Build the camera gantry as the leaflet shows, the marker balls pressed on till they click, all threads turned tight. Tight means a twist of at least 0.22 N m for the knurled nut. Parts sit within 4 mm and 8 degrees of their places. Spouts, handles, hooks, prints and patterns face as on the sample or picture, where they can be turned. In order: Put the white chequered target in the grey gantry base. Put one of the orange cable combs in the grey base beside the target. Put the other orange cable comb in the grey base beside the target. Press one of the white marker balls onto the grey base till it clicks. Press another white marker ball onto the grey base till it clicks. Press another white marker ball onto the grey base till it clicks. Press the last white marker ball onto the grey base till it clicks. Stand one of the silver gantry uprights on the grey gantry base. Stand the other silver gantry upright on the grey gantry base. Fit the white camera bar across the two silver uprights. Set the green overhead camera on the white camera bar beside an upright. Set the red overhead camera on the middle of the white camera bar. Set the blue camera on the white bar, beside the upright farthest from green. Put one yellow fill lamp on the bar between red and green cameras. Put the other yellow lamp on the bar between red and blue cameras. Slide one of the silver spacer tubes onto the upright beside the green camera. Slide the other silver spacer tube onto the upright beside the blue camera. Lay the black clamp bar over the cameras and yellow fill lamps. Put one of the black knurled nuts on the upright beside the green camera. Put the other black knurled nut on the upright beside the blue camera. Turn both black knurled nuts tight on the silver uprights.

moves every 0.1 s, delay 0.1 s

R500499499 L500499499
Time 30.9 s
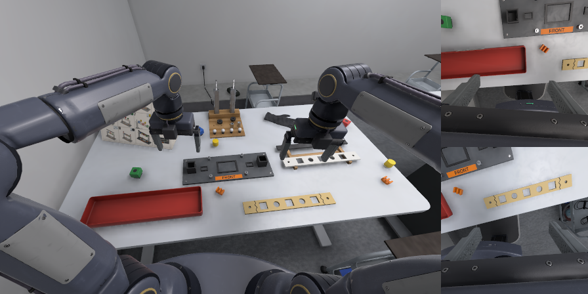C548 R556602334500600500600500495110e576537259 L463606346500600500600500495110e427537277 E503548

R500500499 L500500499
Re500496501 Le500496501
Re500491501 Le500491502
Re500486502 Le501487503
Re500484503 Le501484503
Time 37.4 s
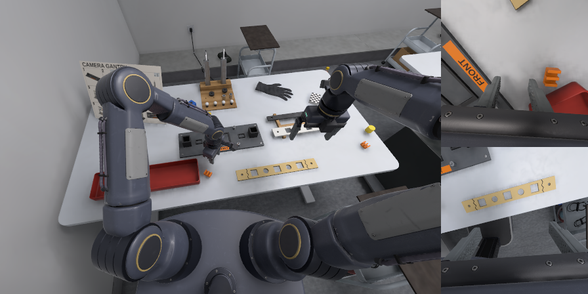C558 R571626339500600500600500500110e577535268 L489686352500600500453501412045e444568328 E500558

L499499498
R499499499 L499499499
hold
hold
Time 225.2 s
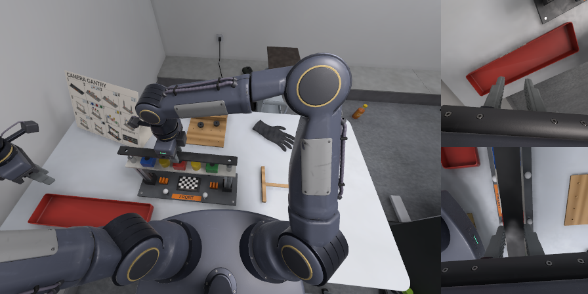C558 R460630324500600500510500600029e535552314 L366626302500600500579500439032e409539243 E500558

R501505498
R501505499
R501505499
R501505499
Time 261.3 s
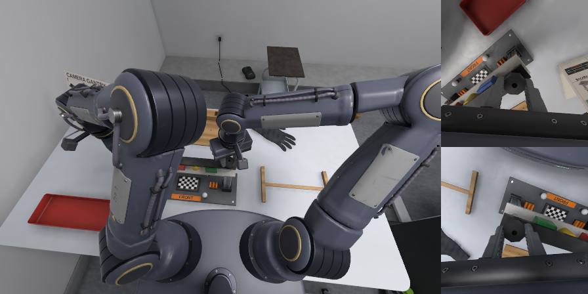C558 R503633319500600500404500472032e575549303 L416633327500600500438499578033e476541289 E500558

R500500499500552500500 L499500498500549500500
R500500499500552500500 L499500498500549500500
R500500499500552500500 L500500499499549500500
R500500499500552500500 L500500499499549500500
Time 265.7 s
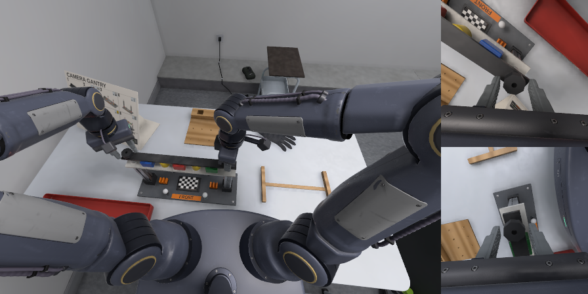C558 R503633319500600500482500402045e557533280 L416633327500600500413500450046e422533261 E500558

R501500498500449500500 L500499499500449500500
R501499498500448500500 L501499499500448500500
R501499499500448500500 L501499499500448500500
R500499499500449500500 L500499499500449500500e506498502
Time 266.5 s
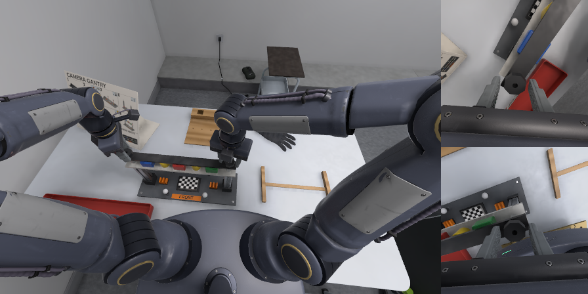C558 R503633319500600500597500477045e561534284 L416633327500600500545500411046e423532261 E500558

R500499499500448500500 L501499499500448500500
R501500499500448500500 L501499499500448500500
R501500499500449500500 L500499499500449500500e522496508
R500499498500449500500 L500499499500449500500
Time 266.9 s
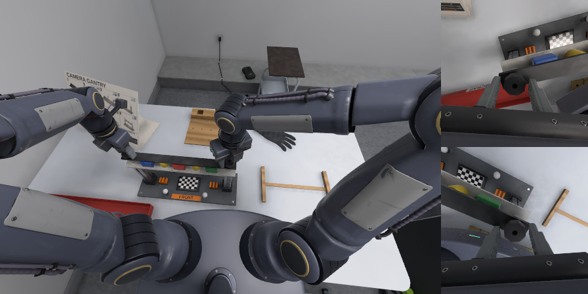C558 R503633319500600500586500551045e563536286 L416633327500600500595500467046e428531263 E500558

R501499499500448500500e508506509 L501499499500448500500
R501500499500448500500 L501500498500448500500
R500500499500449500500 L500499499500449500500
R500499498500449500500 L500499499500449500500
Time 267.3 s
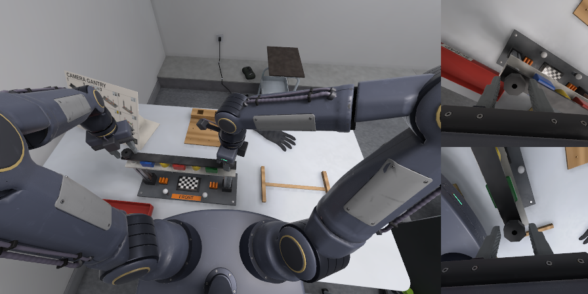C558 R503633319500600500525500597045e566538290 L416633327500600500590500544046e442530268 E500558

R500499499500449500500 L500499499500450500500
R501500499500449500500 L501500498500449500500
R501500499500450500500 L500500499500450500500
R500499499500449500500 L500499499500449500500
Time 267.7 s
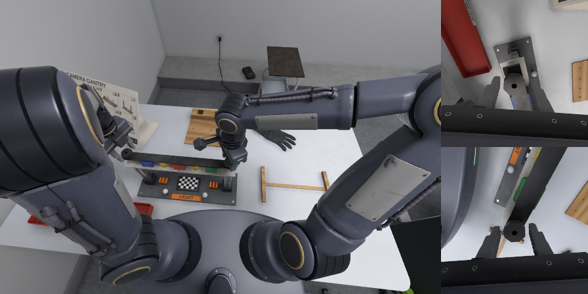C558 R503633319500600500450500587045e569540294 L416633327500600500534500594046e457532276 E500558

R499499499500447500500e510510514 L500499499500448500500
R500500499500448500500 L501500499500448500500
R501500499500449500500 L500500499500449500500
R500500499500450500500 L500499499500451500500
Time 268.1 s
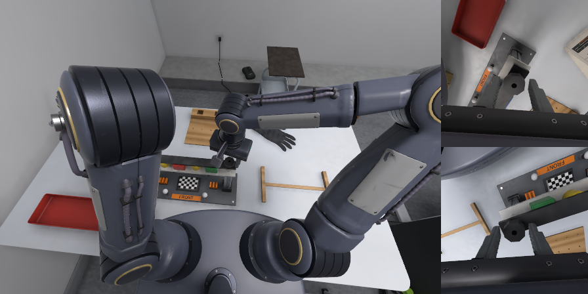C558 R503633319500600500404500527045e572545299 L416633327500600500458500591046e471538285 E500558

R499499499500457501500 L500499499500458500500
R500499499500467500500 L500500499500468500500
R500500499500482500500 L500500499501482500500
R500500498500494500500
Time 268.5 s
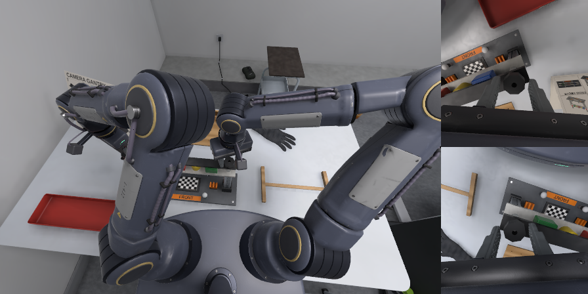C558 R503633319500600500406500465045e575549303 L416633327500600500413500549046e480545293 E500558

L499499498500499500500
R500499499500501500474 L499499498500500500474
hold
hold
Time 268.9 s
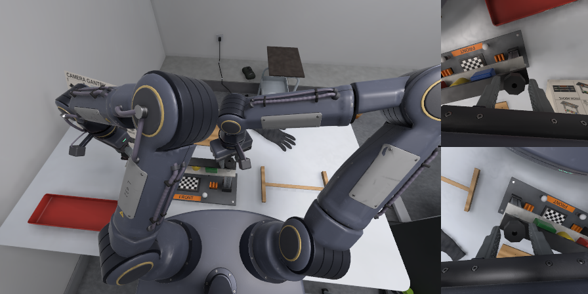C558 R503633319500600500408500460045e575549304 L416633327500600500410500544046e481546294 E500558

hold
hold
hold
R500500499 L500500499500501500500
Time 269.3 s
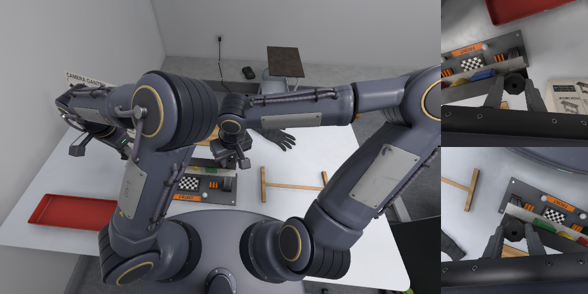C558 R503633319500600500408500460033e575549304 L416633327500600500410500544033e481546294 E500558

R500500499500505500500 L500500499500506500500
R500501499500512500500 L500501499500512500500e497498498
R500501499501521500500 L500501499500520500500
R500501499500528500500 L500501499500528500500
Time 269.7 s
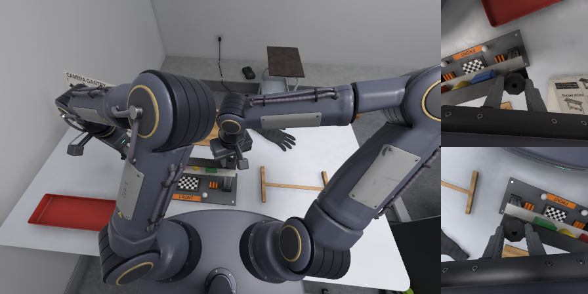C558 R503633319500600500405500468032e575548303 L415633327500600500414500552033e480545293 E500558

R500501499500538500500 L500501499500538500500
R500501499500547500500 L500501499500547500500
R500501499500550500500 L500501499500550500500
R500501499500551500500 L500501499500551500500
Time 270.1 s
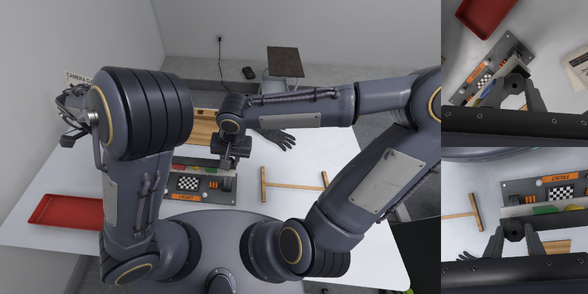C558 R503633319500600500402500522032e572544299 L416633327500600500453500588033e472539286 E500558

R500501499500551500500e493493492 L500500499500550500500
R500501499500551500500 L500500499500551500500
R500501499500552500500 L500500499500552500500
R500501499500551499500 L500500499500550500500
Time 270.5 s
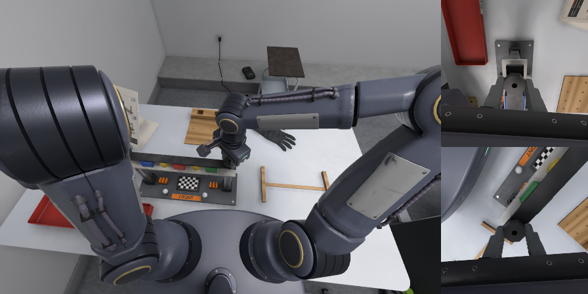C558 R503633319500600500445500584032e569541294 L416633327500600500528500596033e458532277 E500558

R501501499500551499500 L500500499500550500500
R501501499500551500500 L500500499500550500500
R501500498500551500500 L500500499500550500500
R501500498500551500500 L500500499500550500500
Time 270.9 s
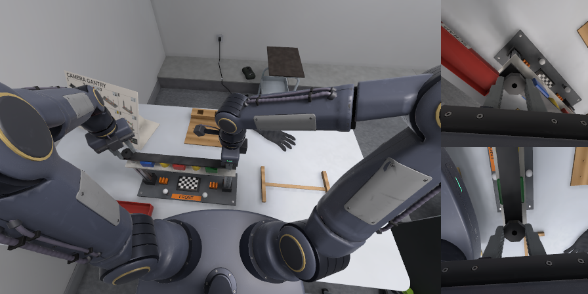C558 R503633319500600500518500598032e566538290 L416633327500600500587500550033e443530269 E500558

R500500499500550500500 L500500499501550500500e470502488
R500500499500552500500 L500500499501551500500
R500500499500551500500 L500500499500550500500
R501500498500550500500 L500500499500549500500
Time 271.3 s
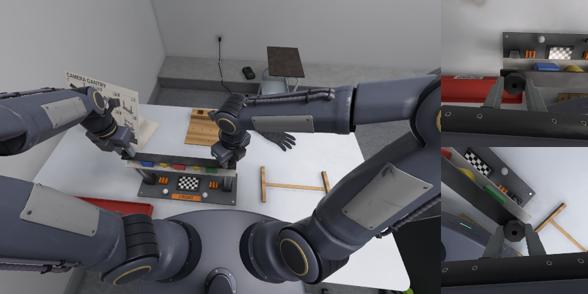C558 R503633319500600500582500558032e563536287 L416633327500600500597500476033e430531264 E500558

R501500498500551500500 L500500499501551500500
R500500499500550500500 L500500499501550500500
R500500499499550500500 L500500499500550500500
R500500499499552500500 L500500499500551500500
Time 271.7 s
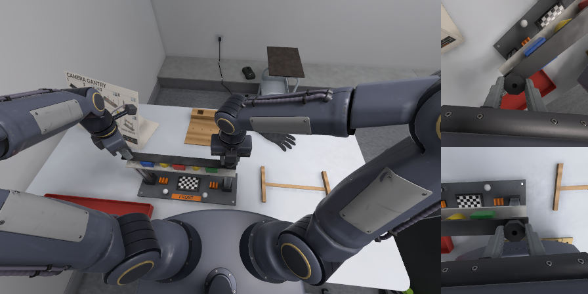C558 R503633319500600501599500486032e561534284 L416633327500600500555500416033e423532262 E500558

R500500498500550500500 L500500499500550500500
R500500498500550500500e498499497 L500500499500550500500
R500500498500552501500 L501500499500551500500
R501500499500552501500 L501500499500552500500
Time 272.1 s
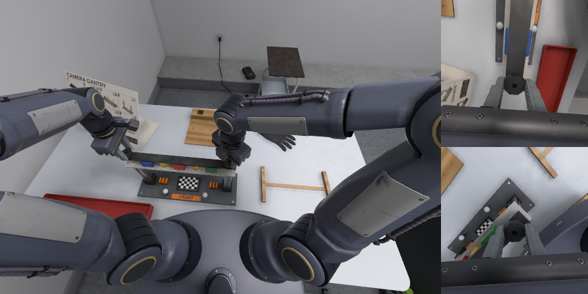C558 R503633319500600500562500422032e559533282 L416633327500600500482500402033e422533261 E500558

R500500499500551500500 L500500499500552500500
R500500499500550500500 L500500498500549500500
R500500499500542501500 L500500499500541500500
R500500499500532501500 L500500499500532500500
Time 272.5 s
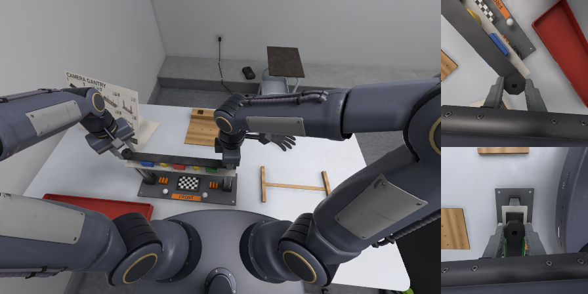C558 R503633319501600500490500400032e556533280 L416633327500600500419500441033e420533261 E500558

R500500499500517500500 L500500499500518500500
R500500499500505500500
hold
hold
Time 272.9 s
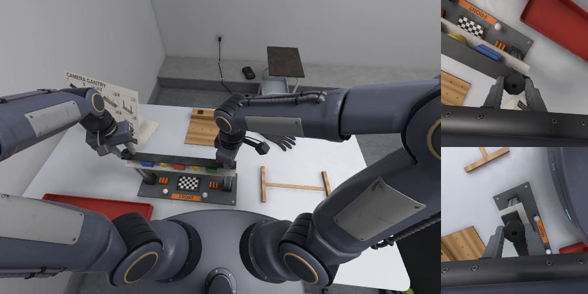C558 R503633319500600500462500408032e555532279 L416633327500600500405500468033e420533261 E500558

R500500499500500501513 L501500499500500500513
R500501499 L501501499
R500500499 L500500499
R500500499500498500500 L500500499500498500500
R501499499500488500500 L500499499500487500500e504499501
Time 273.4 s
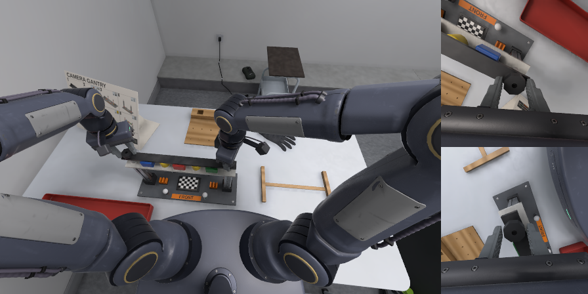C558 R503633319500600500461500408045e555532279 L416633327500600500405500468045e420533261 E500558

R501499499500475500500 L501499499500474500500
R501499499500462500500 L502499499500462500500
R500500499500453500500 L501499499500453500500
R500500499500448500500 L500499499500449500500
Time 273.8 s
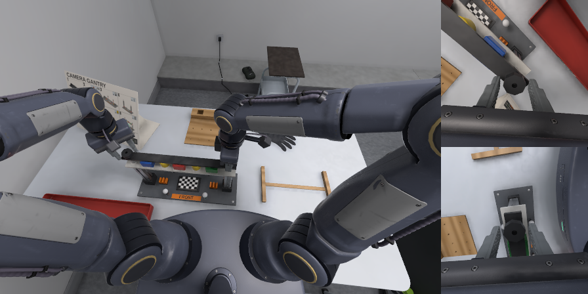C558 R503633319500600500495500400045e556533280 L416633327500600500422500438046e421533261 E500558

R500499498500449501500 L500499499500449500500
R501499498500449501500 L501499498500449500500
R501500499500449500500 L501499498500449500500e505498502
R500500499500449500500 L500500499500449500500
